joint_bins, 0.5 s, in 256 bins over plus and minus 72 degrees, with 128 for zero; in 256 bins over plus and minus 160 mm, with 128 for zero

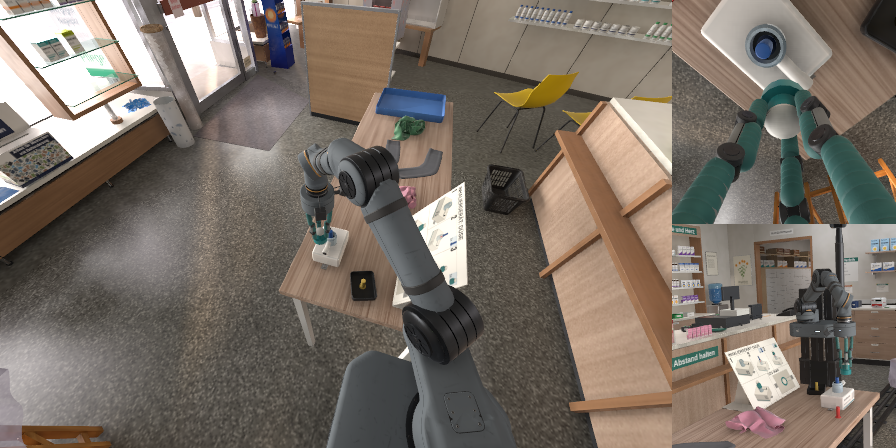R joints -21 -28 50 75 -17 65 -146, 505 398 173, -1 1 -100, -5 -100 -1, 32. Torso joints 856. Base. Camera 13 190 865, 61 18 -77, 29 -96 0

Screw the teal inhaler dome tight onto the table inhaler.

130 136 135 113 125 137 107 42 128 128 128 128
